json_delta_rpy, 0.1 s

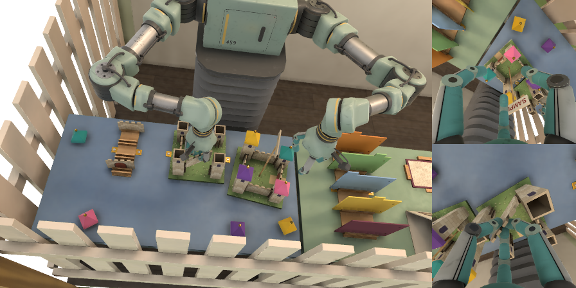R 451 -115 152, 3 2 -100, -87 -49 -3, 2, tips 0 -11 148, 7 5 146, -6 5 147. L 505 198 287, 0 0 -100, 92 -39 0, 68, tips 0 42 147, 36 -21 147, -36 -21 147. Base. Camera 952 -149 1129, -49 8 -87, -4 99 11

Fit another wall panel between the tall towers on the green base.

{"right": {"position": {"x": -0.2, "y": 0.1, "z": -0.9}, "grip": 0.00}}
